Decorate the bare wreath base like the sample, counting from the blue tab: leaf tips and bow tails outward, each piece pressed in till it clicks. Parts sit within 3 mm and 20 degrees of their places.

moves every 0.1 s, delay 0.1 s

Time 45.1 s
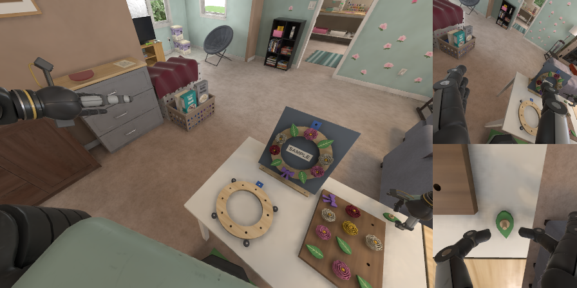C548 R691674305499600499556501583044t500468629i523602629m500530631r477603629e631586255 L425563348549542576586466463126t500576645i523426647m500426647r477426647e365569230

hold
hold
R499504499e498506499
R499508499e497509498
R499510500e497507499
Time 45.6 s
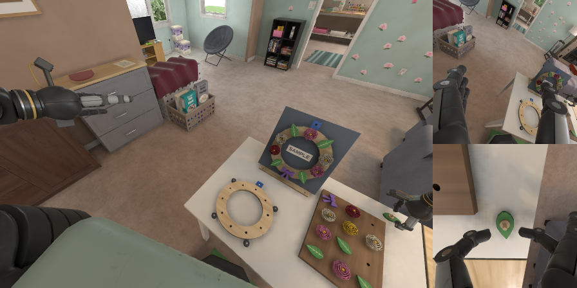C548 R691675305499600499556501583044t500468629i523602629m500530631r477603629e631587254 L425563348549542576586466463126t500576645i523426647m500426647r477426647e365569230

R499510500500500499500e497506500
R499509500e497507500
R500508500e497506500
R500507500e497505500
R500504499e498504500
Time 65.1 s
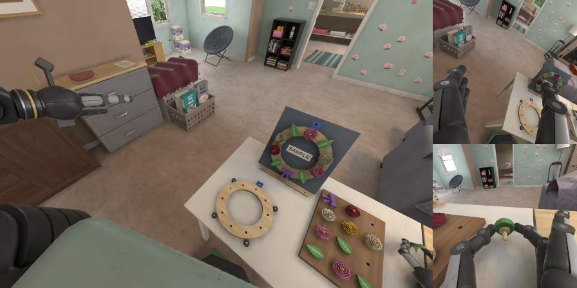C548 R684671277537519591592500462029t500475645i523591639m500522647r477595636e587639212 L425563348549542576586466463126t500576645i523426647m500426647r477426647e365568231

R497504493495500502500
R497503494491499504500
R498501494486499506500
R499501495482499507500
R499501496480497508500
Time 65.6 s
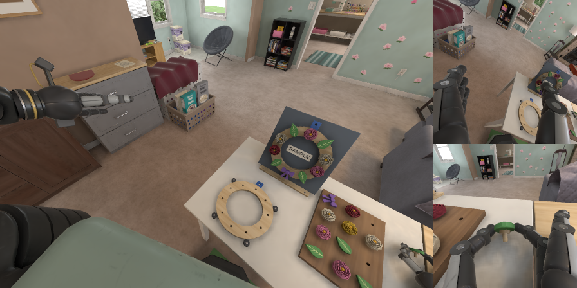C548 R683672274535533588593500463029t500475645i523591639m500522647r477595636e586640210 L425563348549542576586466463126t500576645i523426647m500426647r477426647e365568231

R500501496479496508500e520491481
R501501497479496508500e529485472
R501501498478495508500e537478471
R501501498479494507500e544472477
R502500499479493506500t500503499m500497499e549466484
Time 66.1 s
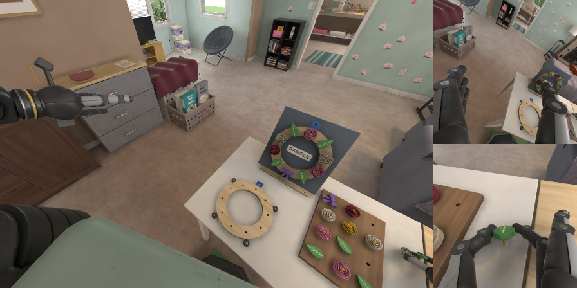C548 R683673272523568569595500469024t500477644i523591639m500519646r477595636e597633199 L425563348549542576586466463126t500576645i523426647m500426647r477426647e365568231

R502500500478492506500t500503500i500504497m500498500e553460492
R502500501478491505500t500501501i500512490m500501501r500508493e553456502
R503500501478490505500t500499501i500511491m500500501r500507494e551453513
R503499501479490504500t500502500i500507494m500496499r500504497e546453523
R503498501482491503500i500501499m500495499r500499501e534461526
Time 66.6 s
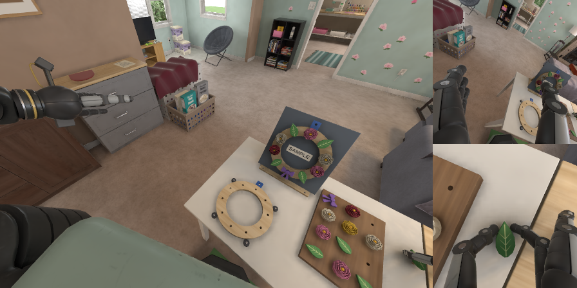C548 R683674273507592539599500484020t500479644i523597634m500517646r477599633e624612198 L425563348549542576586466463126t500576645i523426647m500426647r477426647e365568231

R502499501485492502500t500503499i500499501r500497503e525467525
R501500501486492501500m500498500r500496503e522467524
R501500500487493500500t500499501i500504496m500505502r500501499e519468524
R500501500488493500500t500499501r500506495e514473525
R500501501489493500500i500504497e511475527
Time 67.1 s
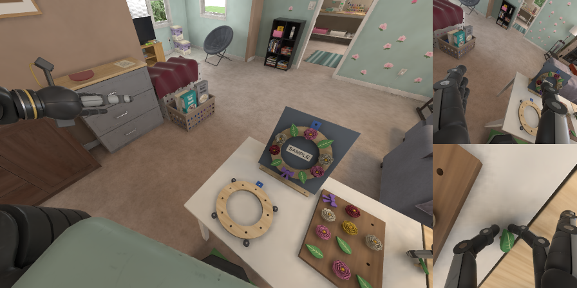C548 R685673273500599511600500499014t500481644i523596635m500514646r477597634e638594211 L425563348549542576587466463126t500576645i523426647m500426647r477426647e365568231

R501501500488492500500m500502500e508477530
R501501500488492499500i500504497e506479532
R500501501488492499500i500504497e503481534
R501500500488492498500i500504496e501483534
R501500500490493498500
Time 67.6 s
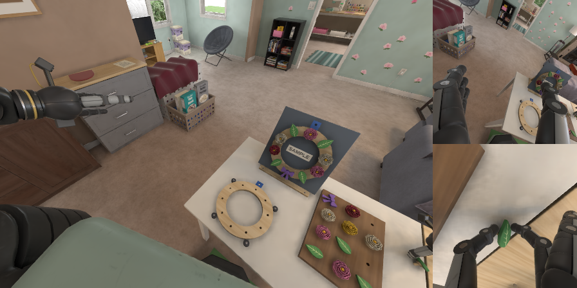C548 R685674273501599489599500513020t500480645i523599632m500518647r477602629e642582227 L425563348549542576587466463126t500576645i523426647m500426647r477426647e365569231

R501500499494496499500i500504496e498494516
R499501499497498499500i500504496
Ri500504496
R499501499
hold
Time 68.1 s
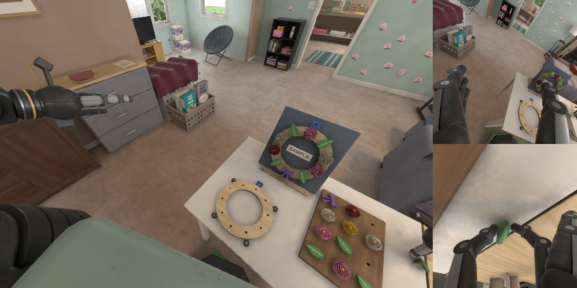C548 R686673273504598480598500520020t500480645i523599632m500518647r477603629e641579235 L425563348549542576586466463126t500576645i523426647m500426647r477426647e365568230

hold
Ri500504496
hold
R499500500
hold
Ri500504496
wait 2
Rt500496500m500503500
R499500499t500493500i500504496m500507500
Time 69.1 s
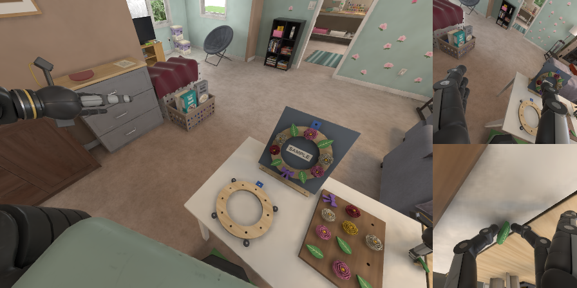C548 R686673273504598479598500520020t500480645i523598633m500518647r477603629e641579235 L425563348549542576586466463126t500576645i523426647m500426647r477426647e365568231

Rt500490500m500510500
Rt500488500m500512500
Rt500488500m500512500
Rt500487500i500504496m500512500
Rt500487500m500512500
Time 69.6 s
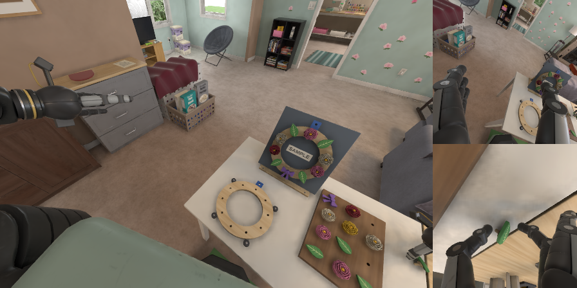C548 R686673273504598479598500520048t500467645i523598634m500532647r477603629e641579235 L425563348549542576586466463126t500576645i523426647m500426647r477426647e365568231

Rt500490500m500509500
hold
hold
Ri500504497
Rm500501500
R500497500
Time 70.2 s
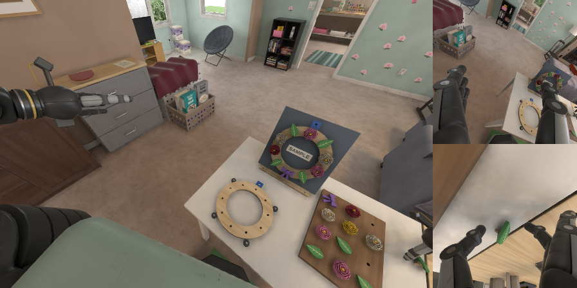C548 R686673273504598479598500520069t500456645i523597634m500543647r477603629e641579235 L425563348549542576586466463126t500576645i523426647m500426647r477426647e365568231

R500491500i500504496e503488499
R499484499500499500500e506480498
R499479498500497500500i500504497e506478494
R499479498500489500500i500503498e506478490
R500482497500478500500i500504497e507477486
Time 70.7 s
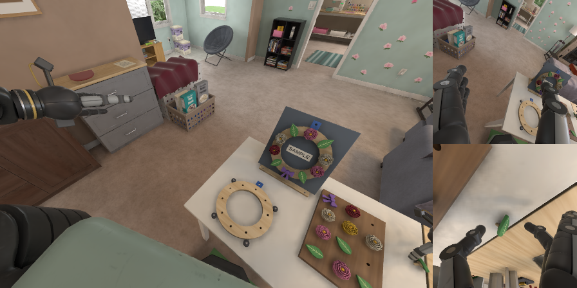C548 R685667273505598480597500522070t500455645i523600632m500543647r477603629e643573233 L425563348549542576586466463126t500576645i523426647m500426647r477426647e365569230

R499488497500467501500i500501499e505481479
R498495496501457501500e505486472
R499500496501452500500e504490470
R499501496501451500500
R499501496501450501500
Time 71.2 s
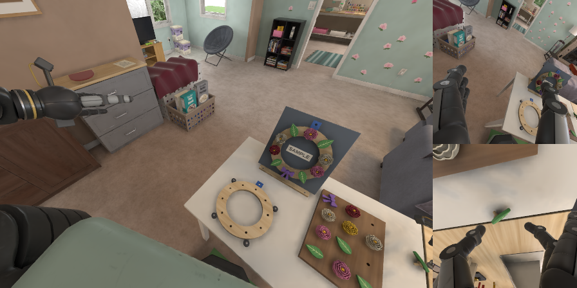C548 R686661272516598487563500577070t500455645i523602629m500543647r477603629e646564221 L425563348549542576586466463126t500576645i523426647m500426647r477426647e365569231

R499500496500449501500
R500500496500449501500
R500501496501450501500
R500501496501450501500
R500500496501449500500
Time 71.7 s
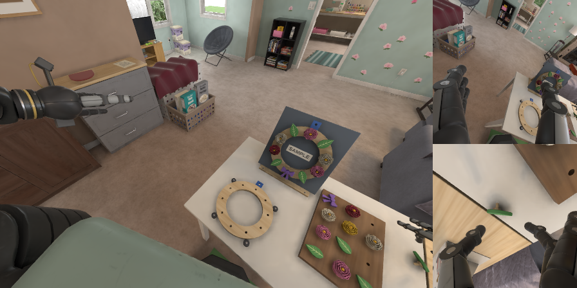C548 R686661271518598505475500597070t500455645i523602629m500543647r477603629e646561205 L425563348549542576586466463126t500576645i523426647m500426647r477426647e365568231

R500500497500449501500
R501501497500450501500
R501501497500450501500
R501500496500450500500
R501500497500450500500
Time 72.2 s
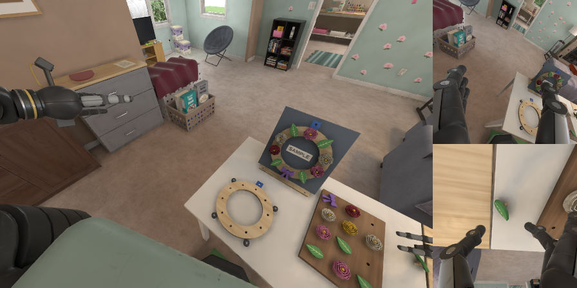C548 R686661270505598517407499536070t500455645i523602629m500543647r477603629e645561201 L425563348549542576586466463126t500576645i523426647m500426647r477426647e365568231

R501500498500450500500
R500500498500449501500e502500522
R500500498500450500500
R501501499500450500500
R500503497499450500500e501498534
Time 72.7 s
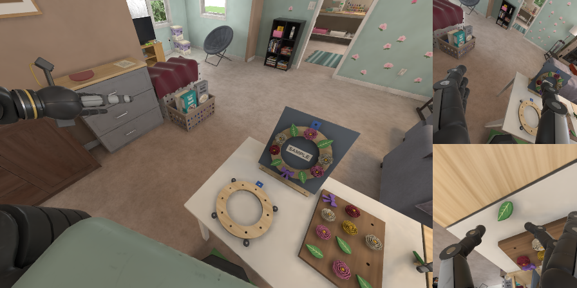C548 R686661269489598515417499445070t500455645i523602629m500543647r477603629e646562210 L425563348549542576586466463126t500576645i523426647m500426647r477426647e364568231

R500504498500453500500
R500505499500458499500
R499507498500469499500
R499507499500482500500
R500507498500492500500
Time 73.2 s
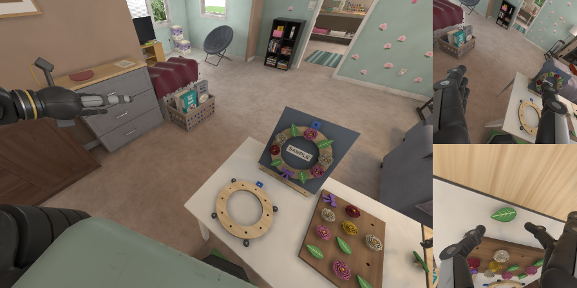C548 R686664268482598502481499402070t500455645i523602629m500543647r477603629e646562224 L425563348549542576586466463126t500576645i523426647m500426647r477426647e365568230

R500506499
R499504499
R499503500500500500500
hold
hold
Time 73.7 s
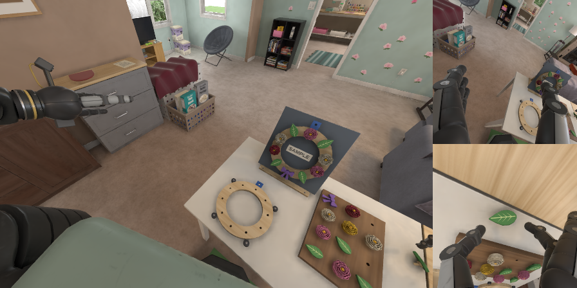C548 R686666267482598500489498401070t500455645i523602629m500543647r477603629e645563227 L425563348549542576586466463126t500576645i523426647m500426647r477426647e365569231

hold
R499506500499499500500
R499512500498498500500
R499514501498497499500
R500512502
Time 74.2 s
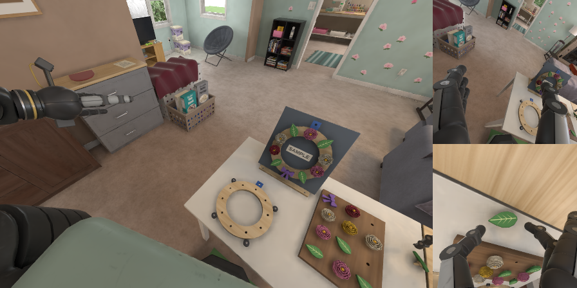C548 R686668268482598499490497401070t500455645i523602629m500543647r477603629e645565230 L425563348549542576586466463126t500576645i523426647m500426647r477426647e365569231

R499511500499499500500
R499510499
R500507500
R500505500
hold
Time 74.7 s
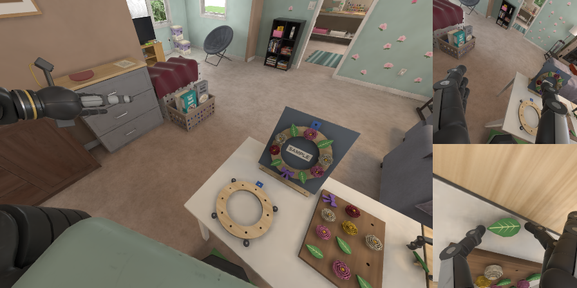C548 R686674268482598497492495400070t500455645i523602629m500543647r477603629e643568234 L425563348549542576586466463126t500576645i523426647m500426647r477426647e365569231

hold
hold
hold
R499500499
R498499500
hold
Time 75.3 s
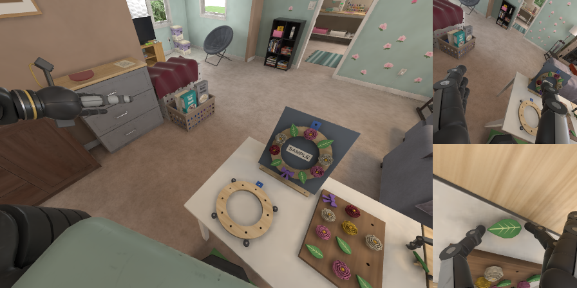C548 R686675268482598497492495400070t500455645i523602629m500543647r477603629e643569234 L425563348549542576586466463126t500576645i523426647m500426647r477426647e365569231

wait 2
Rt500503500m500497500
Rt500507500m500493500
Rt500510500m500490500
Rt500503500m500498500
Rt500501500i500498501m500498500r500499501
Ri500498502r500498501
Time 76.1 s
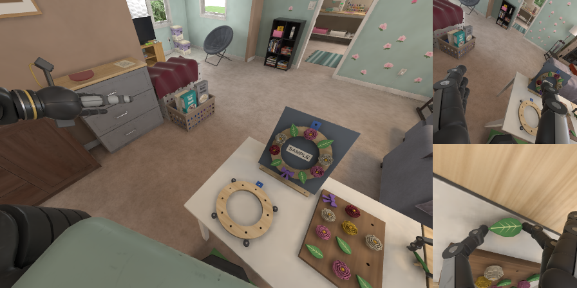C548 R686674268482598497492495400059t500461645i523602629m500538647r477603629e643568234 L425563348549542576586466463126t500576645i523426647m500426647r477426647e365569231

Ri500497503m500497500r500498502
hold
Rt500501500i500499501r500497502
Rr500499501
Rr500499500
R500497499r500499501
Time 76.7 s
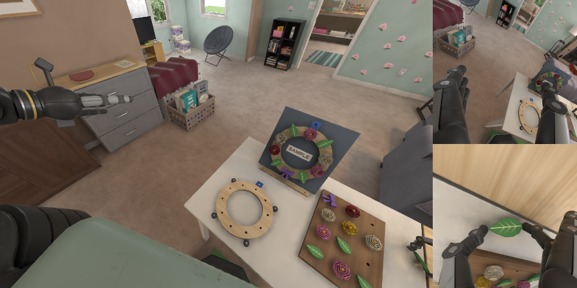C548 R686674268482598497492495400060t500460645i523600632m500538647r477599632e643568234 L425563348549542576586466463126t500576645i523426647m500426647r477426647e365569231

R500492499
R499485499
R498478499500499499500
R492477499500498497500
R483480499500496493500r500501499
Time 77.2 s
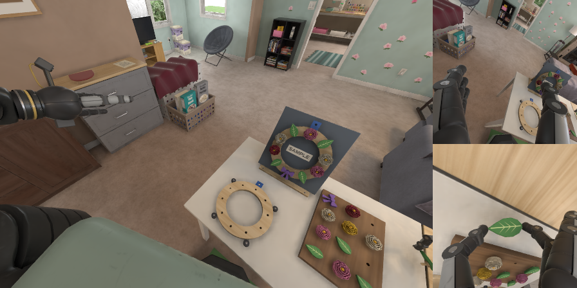C548 R685667268484599496493495400060t500460645i523600632m500538647r477598633e644565230 L425563348549542576586466463126t500576645i523426647m500426647r477426647e365569230

R475487499500493488500
R468494499500492485500
R464499500500491484500r500499500
R460501500502489481500
R454502499503488478500
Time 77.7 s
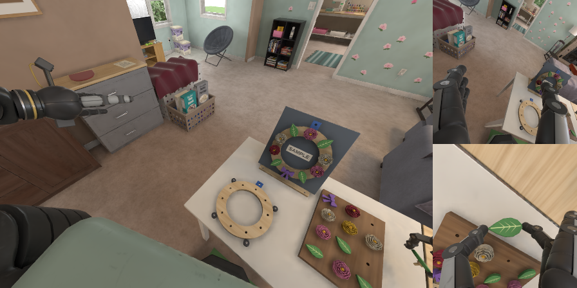C548 R671662268510599496506496400060t500460645i523600632m500538647r477598633e646559209 L425563348549542576586466463126t500576645i523426647m500426647r477426647e365569231

R447502498504487476500
R445501498505486474500
R448501498506486475500e503504521
R455502498506488479500
R464502499506490483500
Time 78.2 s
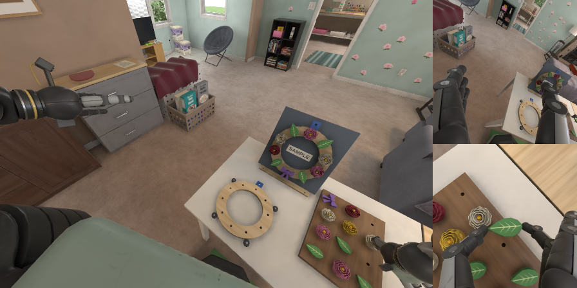C548 R644662267552585513528497404060t500460645i523600632m500538647r477597633e646561207 L425563348549542576586466463126t500576645i523426647m500426647r477426647e365568231

R476504499505493489500
R483506502503496494500e495505555
R490506500502498496500e489488571
R499506499501499496500e489487556
R504507499
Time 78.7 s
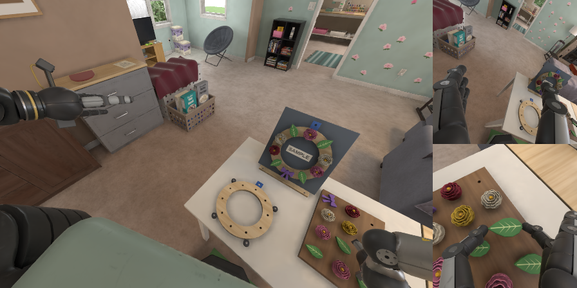C548 R633664267562574525538499408060t500460645i523600632m500538647r477597633e643563237 L425563348549542577587466463126t500576645i523426647m500426647r477426647e365568231

R502509498
R501509498
R501506499
R500504499
hold
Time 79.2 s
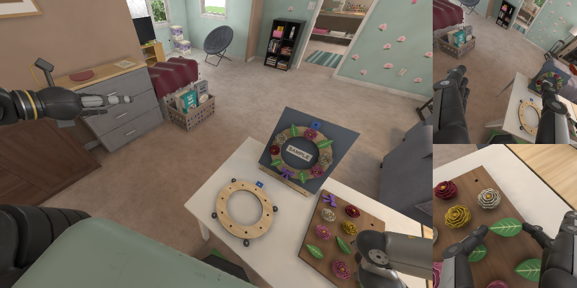C548 R634667267563574524537498407060t500460645i523600632m500538647r477597633e642564242 L425563348549542576586466463126t500576645i523426647m500426647r477426647e365569231

hold
hold
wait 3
R501501499
hold
hold
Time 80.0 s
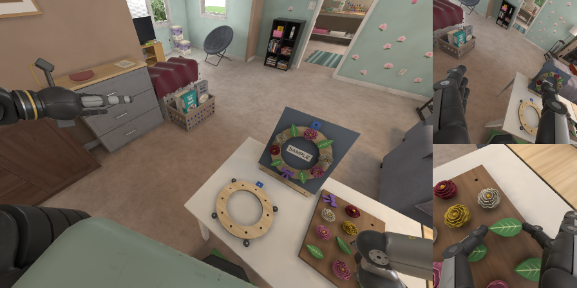C548 R634667267563574524537498407060t500460645i523600632m500538647r477597633e642564242 L425563348549542576586466463126t500576645i523426647m500426647r477426647e365569230

hold
R500503499e503501492
R500504500501500501500e504501485 Le499500502
R501504499e504500486
R500504499e503503490
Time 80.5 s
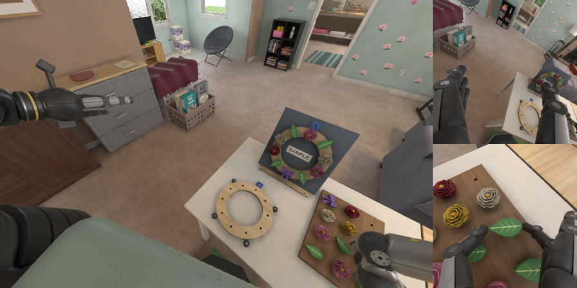C548 R635669267563574523537498407060t500460645i523600632m500538647r477597633e643565239 L425564348549542576586466463126t500576645i523426647m500426647r477426647e365569230

R500504500e502504491
R500505500e501504492
R500505499e501504492
R500505499e501503492
R500504499e501503492
